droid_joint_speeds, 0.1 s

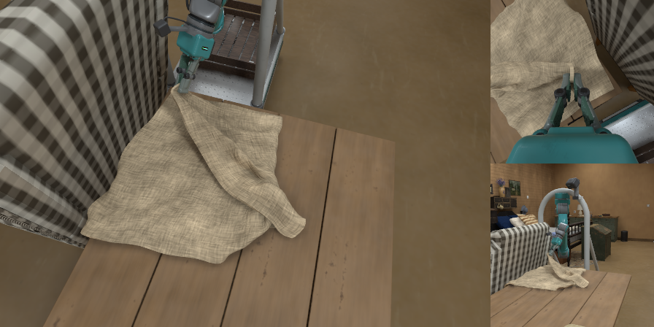R joints -25 20 119 -27 -108 -137, 870 155 938, 58 -21 -79, -51 -85 -15, 4. Camera 1294 415 1463, -44 -9 -89, -27 96 4

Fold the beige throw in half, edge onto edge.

[0.09, -0.11, -0.11, -0.04, -0.02, 0.04, 0.94]
